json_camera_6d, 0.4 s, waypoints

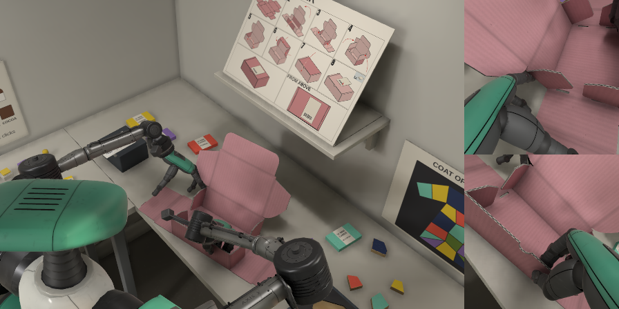R -52 261 1382, -5 78 63, 46 -54 71, 0, tips 18 41 121, 18 52 122, 7 51 124, -13 48 120, -28 52 109. L -157 118 1542, -12 92 38, -98 -6 -17, 96, tips 47 32 110, 22 -127 113, 4 -153 102, -13 -74 122, -40 -123 85. Base. Camera 1972, 0 -74 -68
{"right": {"position": [-0.052, 0.261, 1.382], "rotation": [-0.887, -0.319, 0.333, 0.459, -0.540, 0.705], "gripper": 0.000, "thumb": [0.018, 0.041, 0.121], "index": [0.018, 0.052, 0.122], "middle": [0.007, 0.051, 0.124], "ring": [-0.013, 0.048, 0.120], "little": [-0.028, 0.052, 0.109]}, "left": {"position": [-0.157, 0.118, 1.542], "rotation": [0.129, 0.390, -0.912, -0.984, -0.064, -0.166], "gripper": 0.096, "thumb": [0.047, 0.032, 0.110], "index": [0.022, -0.127, 0.113], "middle": [0.004, -0.153, 0.102], "ring": [-0.013, -0.074, 0.122], "little": [-0.040, -0.123, 0.085]}, "base": [0.000, 0.000, 0.000]}

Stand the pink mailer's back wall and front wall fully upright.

{"right": {"position": [-0.052, 0.273, 1.389], "rotation": [-0.884, -0.321, 0.339, 0.464, -0.526, 0.713], "gripper": 0.000, "thumb": [0.021, 0.075, 0.101], "index": [0.019, 0.038, 0.115], "middle": [0.005, 0.039, 0.119], "ring": [-0.012, 0.046, 0.119], "little": [-0.028, 0.052, 0.109]}, "left": {"position": [-0.160, 0.130, 1.507], "rotation": [0.422, 0.273, -0.865, -0.903, 0.038, -0.429], "gripper": 0.096, "thumb": [0.047, 0.032, 0.109], "index": [0.031, -0.130, 0.110], "middle": [0.004, -0.153, 0.102], "ring": [-0.013, -0.074, 0.122], "little": [-0.040, -0.123, 0.085]}, "base": [0.000, 0.000, 0.000]}
